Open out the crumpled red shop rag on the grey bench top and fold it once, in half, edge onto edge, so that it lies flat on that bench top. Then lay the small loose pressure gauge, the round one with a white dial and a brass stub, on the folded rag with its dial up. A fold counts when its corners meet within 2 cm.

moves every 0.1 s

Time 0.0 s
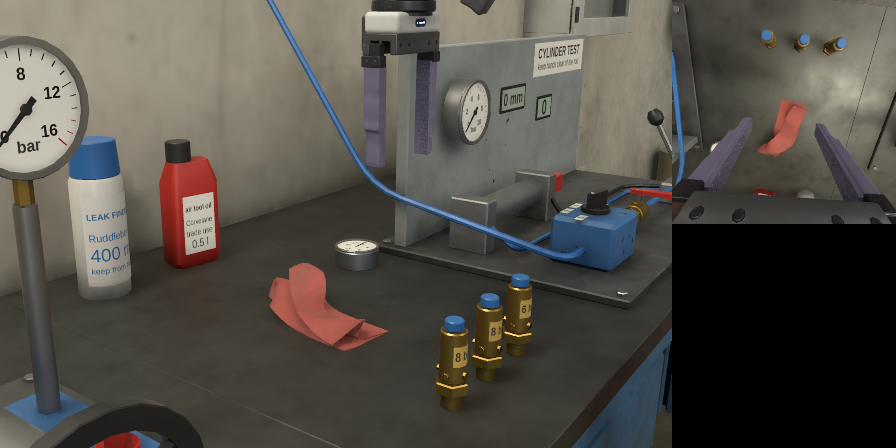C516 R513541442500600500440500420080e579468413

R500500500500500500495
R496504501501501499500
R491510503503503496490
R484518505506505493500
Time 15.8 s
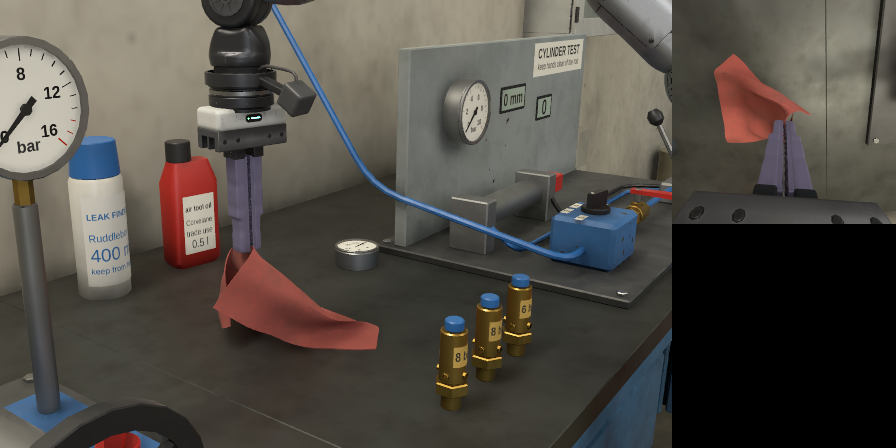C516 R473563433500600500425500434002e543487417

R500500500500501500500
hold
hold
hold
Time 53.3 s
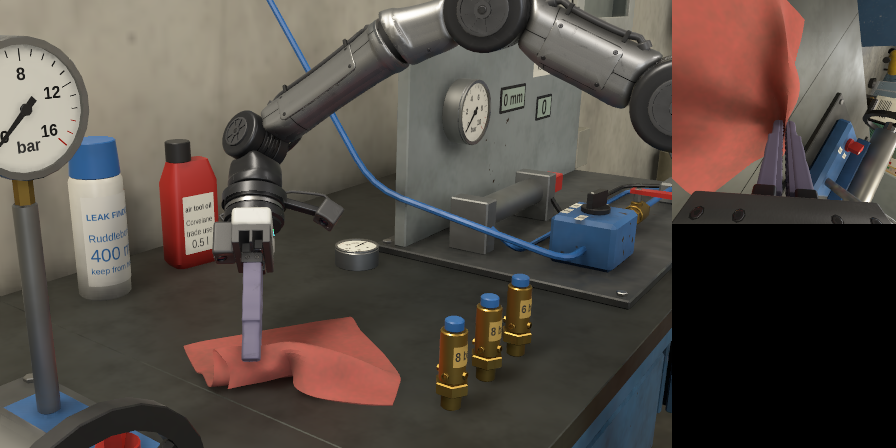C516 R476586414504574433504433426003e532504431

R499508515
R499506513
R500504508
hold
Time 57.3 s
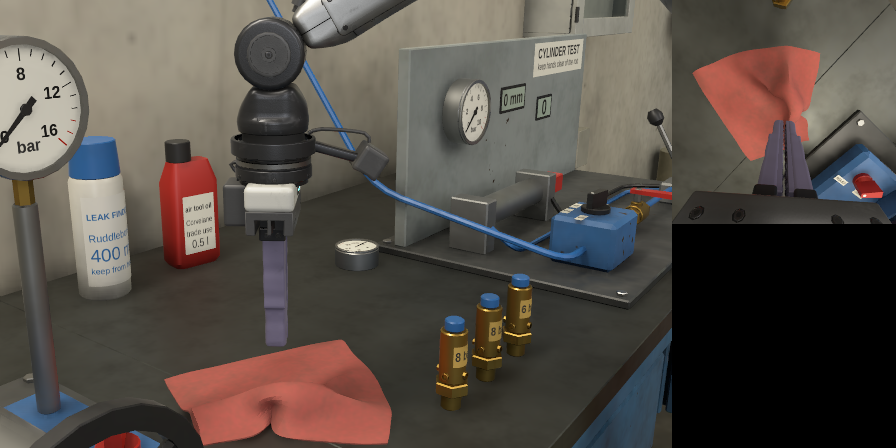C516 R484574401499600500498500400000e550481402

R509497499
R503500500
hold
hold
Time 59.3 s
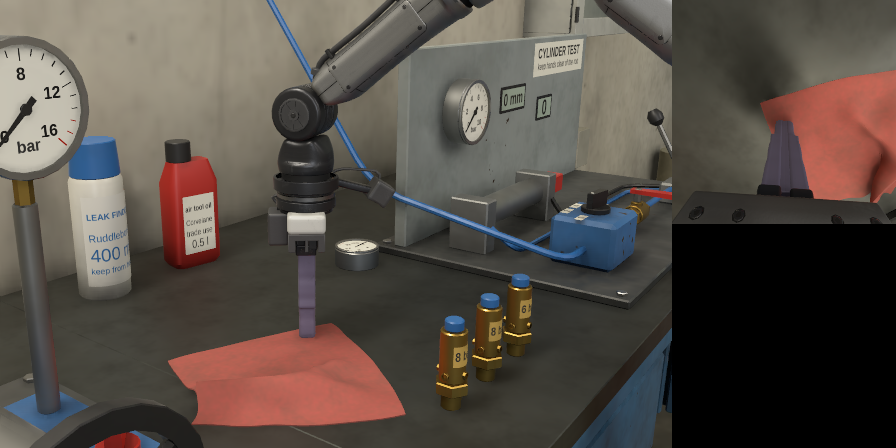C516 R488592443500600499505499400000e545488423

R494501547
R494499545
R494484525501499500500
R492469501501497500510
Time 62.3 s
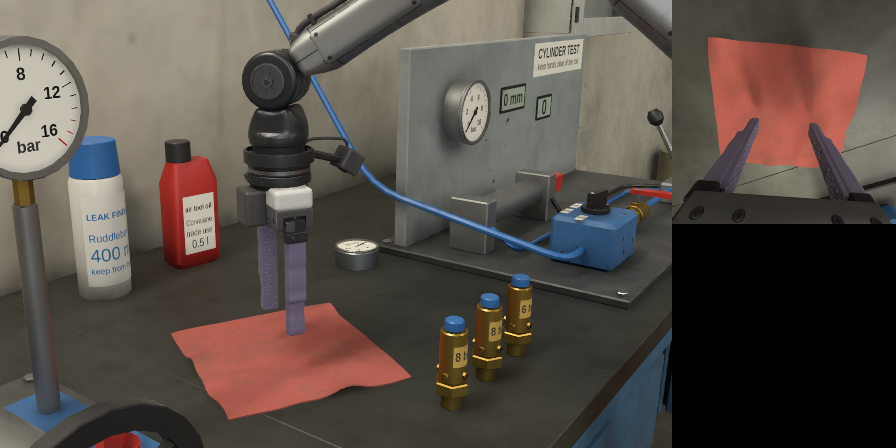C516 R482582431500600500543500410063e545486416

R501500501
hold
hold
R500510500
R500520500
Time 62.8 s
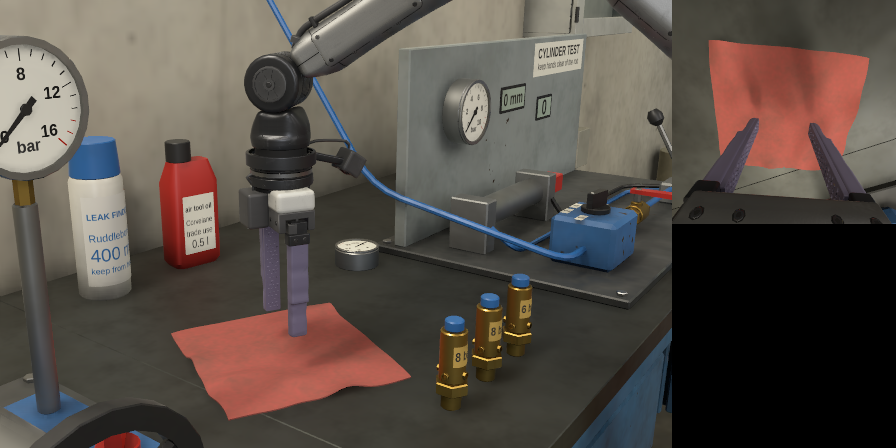C516 R482584432500600500543500410063e545487417

R500523500
R500521499
R501512497500503500500
R502503494500506500500
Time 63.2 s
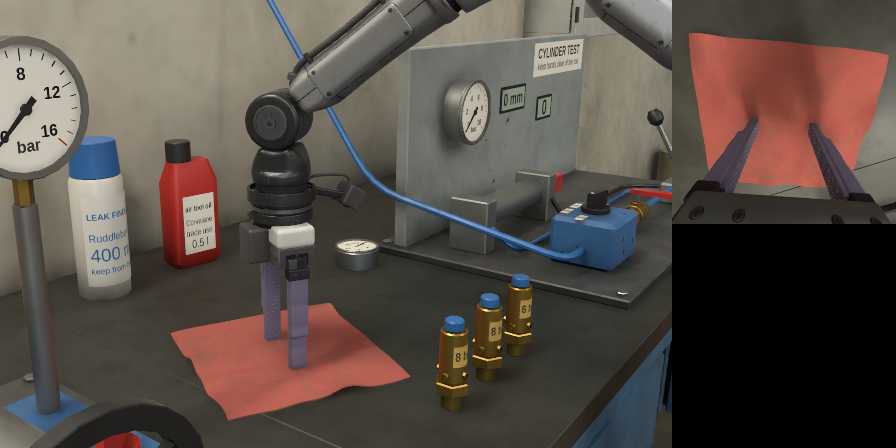C516 R482592431500600500542500409063e542490417

R504503490500509500500
R504503488500511500500
R504503490500509500500
R503503492500507500500
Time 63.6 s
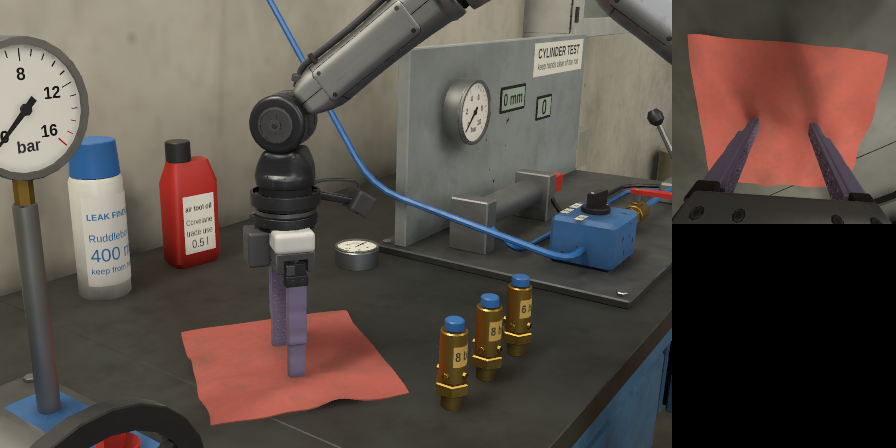C516 R483592427499600500529500404063e543488415

hold
R502503498
hold
R502503499500500499490
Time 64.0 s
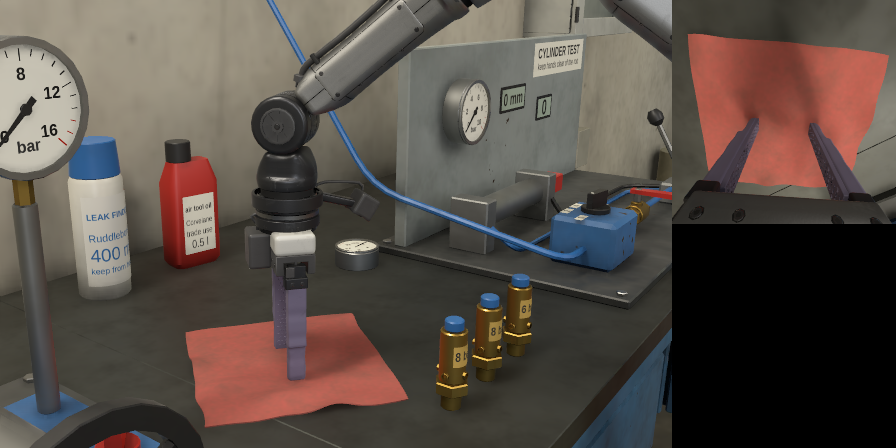C516 R484592426499600500526500403063e544488414

hold
R501503500
hold
R501503500500501500490
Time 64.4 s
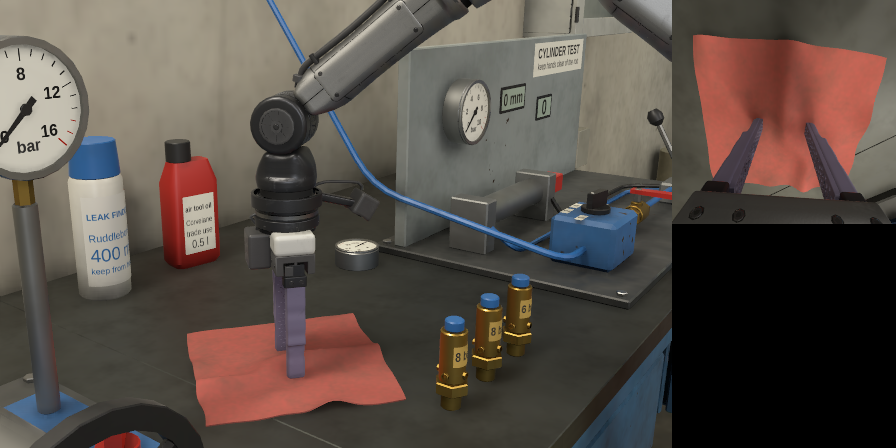C516 R484592426500600500526500403046e543488414

R501503500500501500490
hold
hold
R501503500500500499490
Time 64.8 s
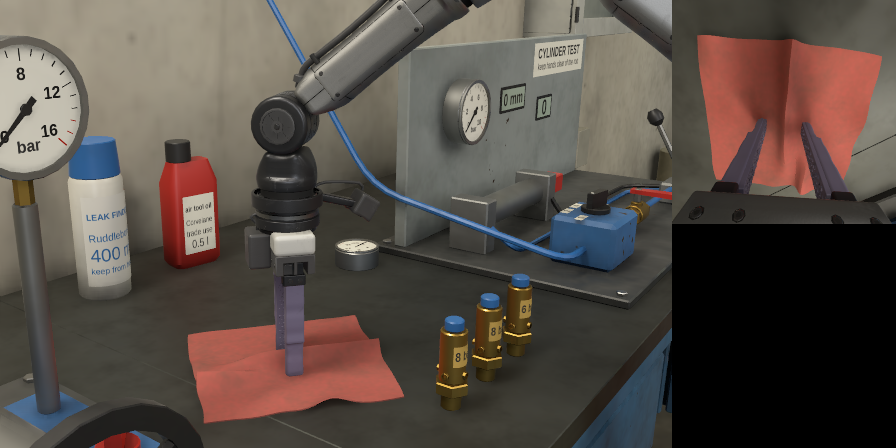C516 R484592426500600500525500403037e544488414

R501503500500500499490
hold
hold
R501503500500500500490
R501503500500500500490
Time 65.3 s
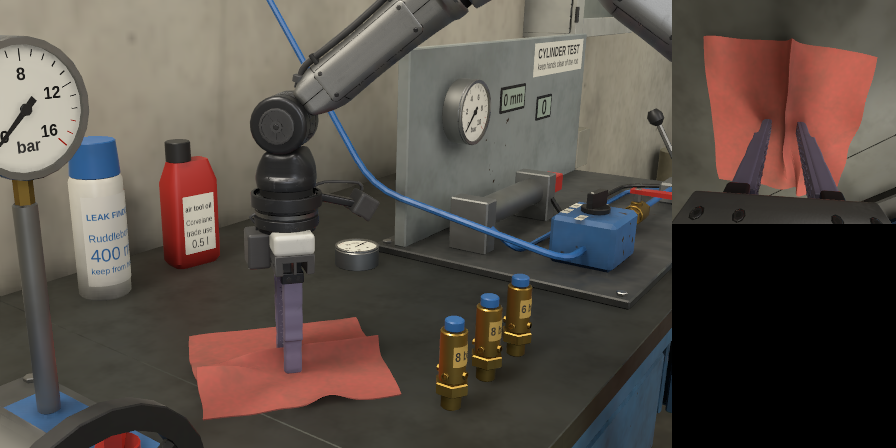C516 R484592426500600500526500403025e543488414

hold
R502503500500500499503
R502503501500500499490
R501503500500500500490
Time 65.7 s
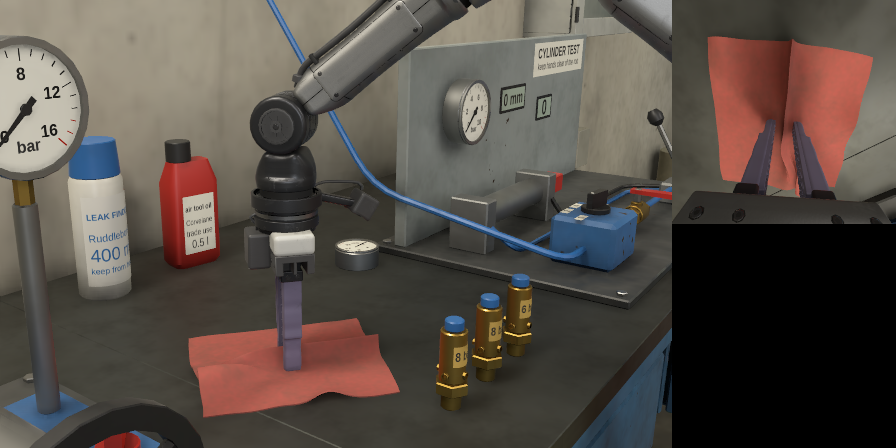C516 R484592426500600500526500403016e543488414

R501503500
hold
R501503500500500499492
hold
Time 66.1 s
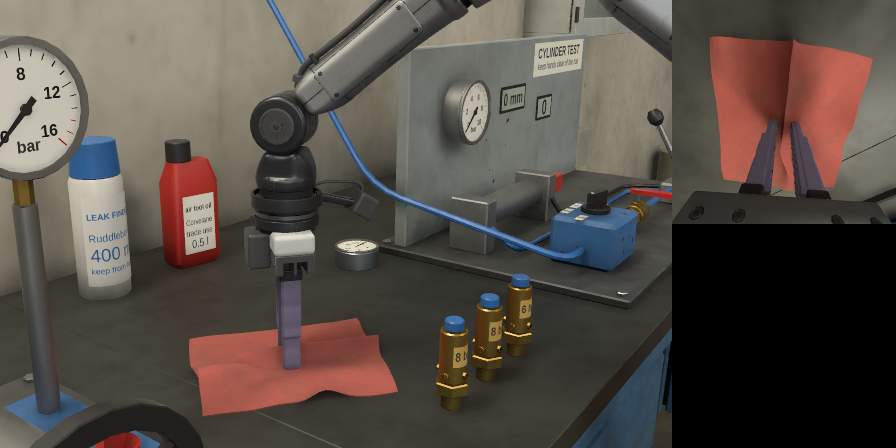C516 R484592426500600500526500403009e543488414

hold
hold
R501503500500500500495
hold
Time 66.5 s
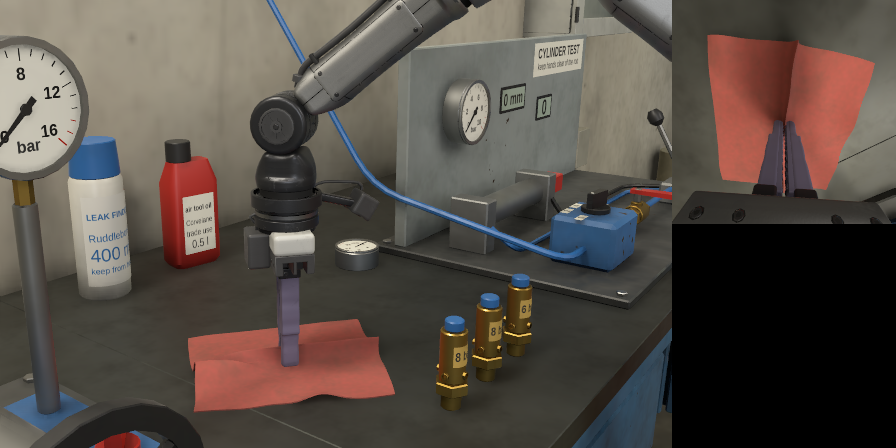C516 R484592426499600500526500403002e543488414

R502503500
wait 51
R501494502
R500483505
R498473508
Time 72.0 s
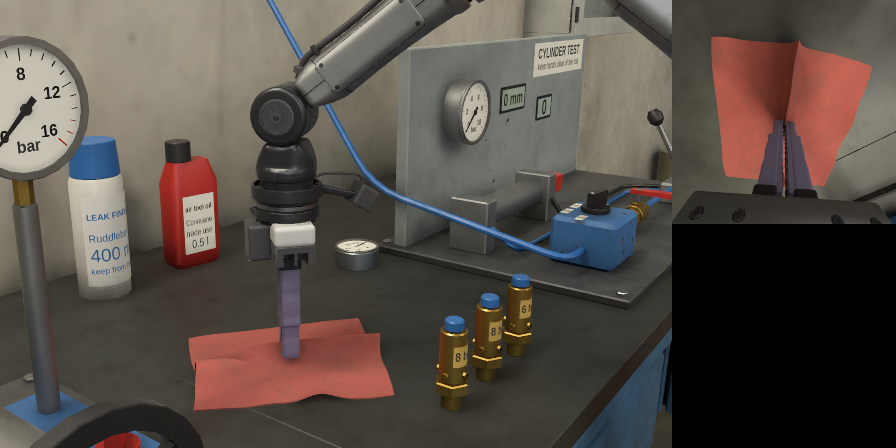C516 R484588427500600500526500403002e545487414

R498470510
R496471516
R495476521
R495481520
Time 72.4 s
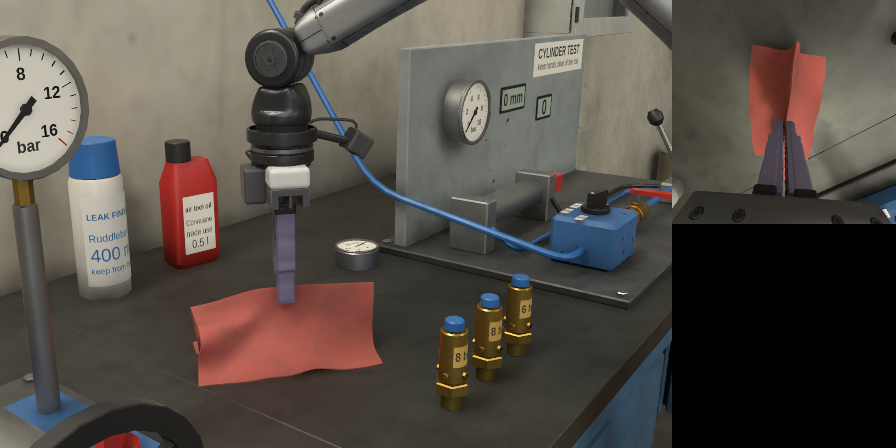C516 R482576434500600500526500403002e547485417

R496486516
R497493509
hold
R500500500
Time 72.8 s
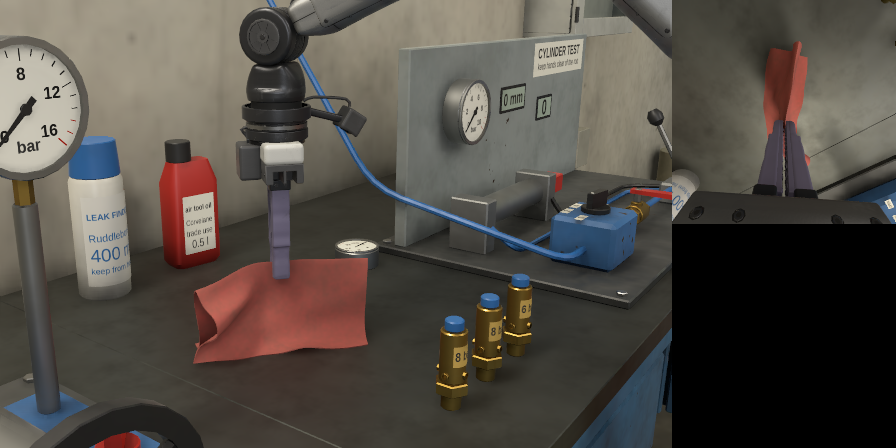C516 R481572438500600500526500403002e547485419

hold
hold
hold
hold
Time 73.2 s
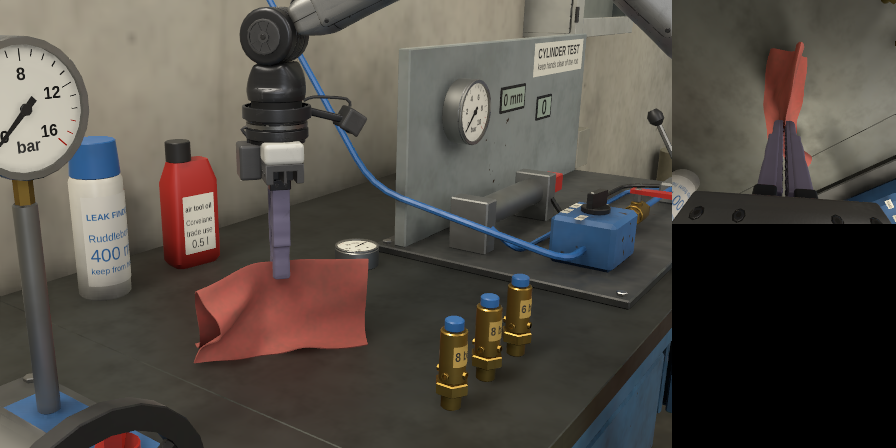C516 R481572438500600500526500403002e547485419

hold
hold
hold
hold
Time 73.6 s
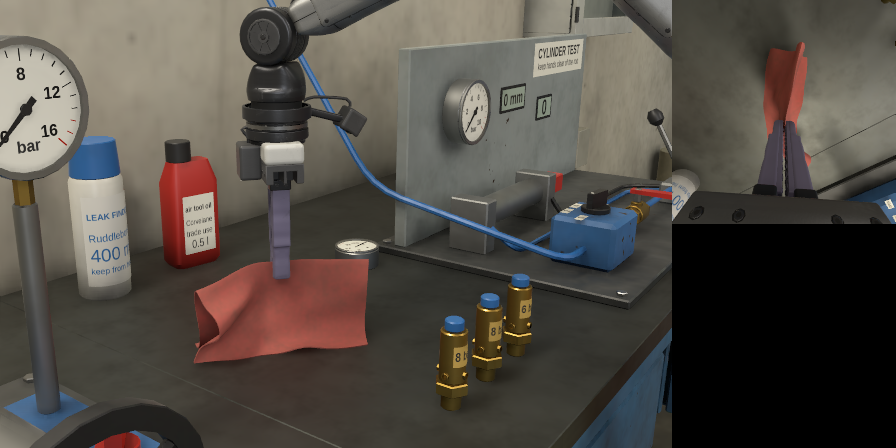C516 R481572438500600500526500403002e547485419

hold
hold
R497498510
R495496521
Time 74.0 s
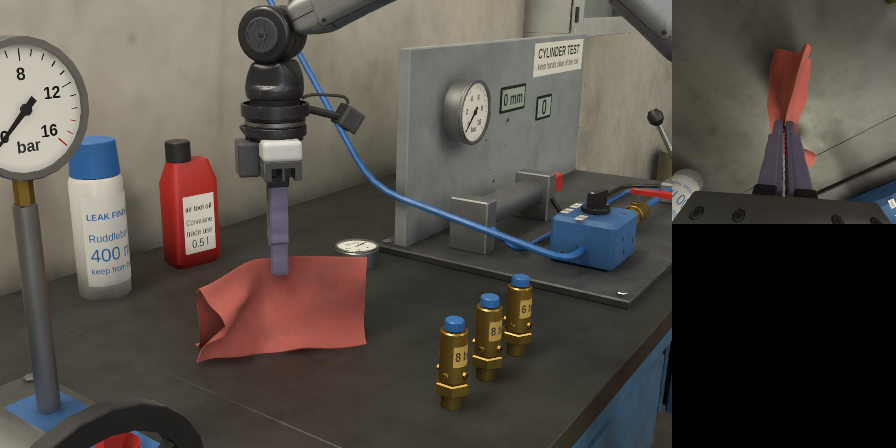C516 R480572441500600500526500403002e546485420

R493497528
R492500532
R491504534
R491508533
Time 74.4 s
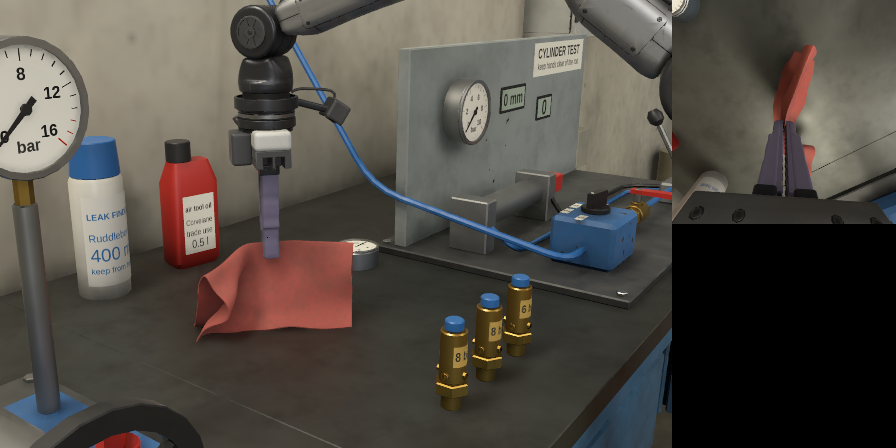C516 R476572455500600500526500403002e542490427

R492513532
R492516530
R493519529
R493520528
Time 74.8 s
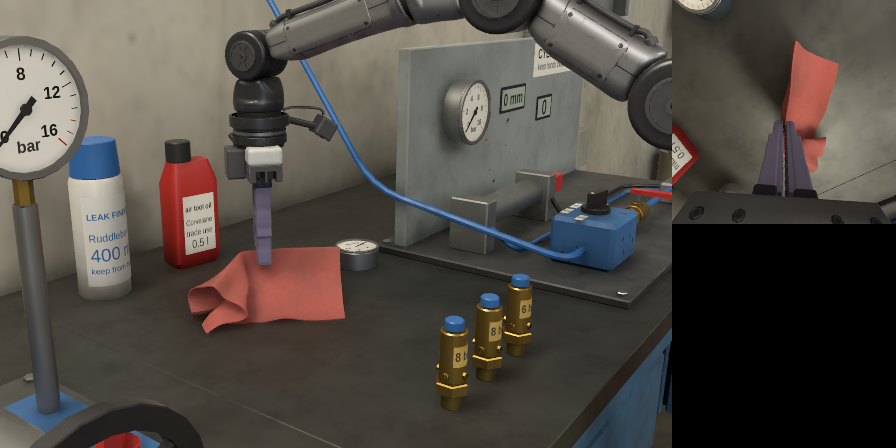C516 R473580469500600500526500403002e537499435

R493521525
R494521522
R495519518
R497516515
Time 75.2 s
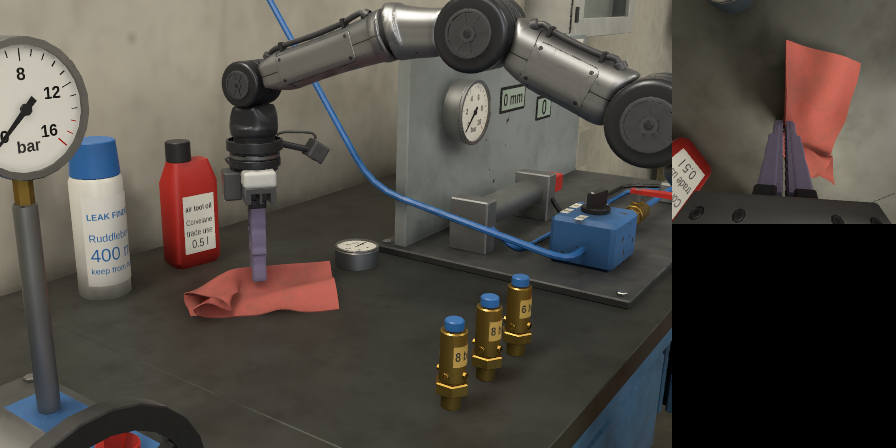C516 R470589478500600500526500403002e532509442

R498509508
R499503502
hold
hold
hold
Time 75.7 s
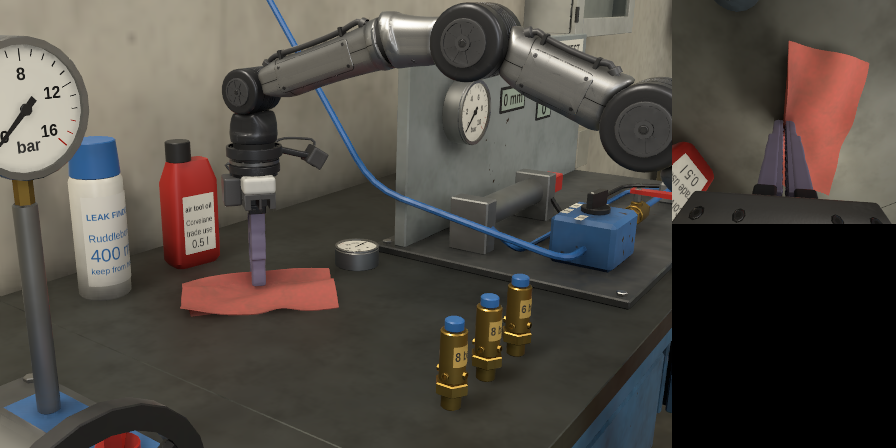C516 R470590479500600500526500403002e531511443

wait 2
R501491496
R502480491
R503474487
R504472483
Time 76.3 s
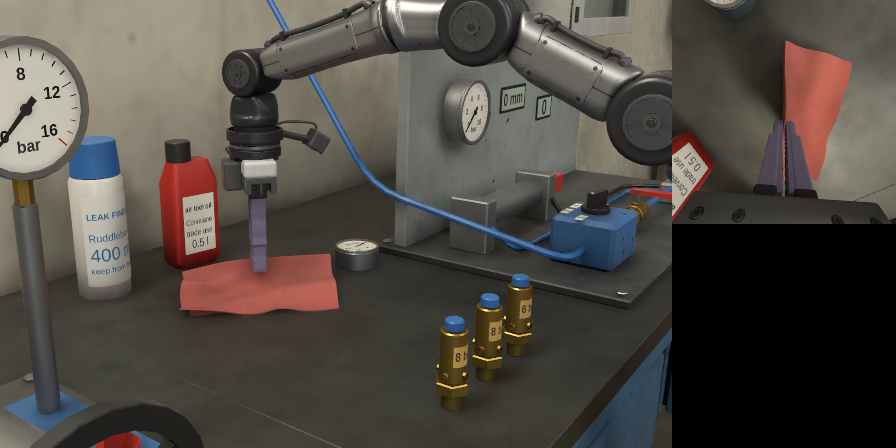C516 R471583476500600500526500403002e533506441

R506474478
R507478474
R508485470
R509492468
